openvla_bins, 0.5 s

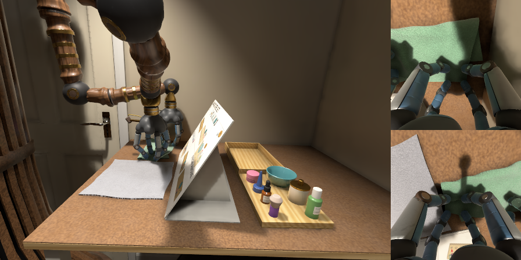R -184 104 819, -3 95 32, 86 -14 50, 44, tips 0 -31 178, 32 0 179, 0 32 179, -32 0 179. L -133 61 985, -4 96 26, -66 -23 72, 44, tips 0 32 179, 32 -1 179, 0 -32 179, -31 0 179. Base. Camera 349, 4 -96 -27

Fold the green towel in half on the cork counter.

128 130 128 128 128 128 50 128 131 128 124 128 128 128 123 128 131 128 128 129 131 128 128 128 128 50 128 124 128 124 129 128 128 131 128 131 128 128 128 128 128
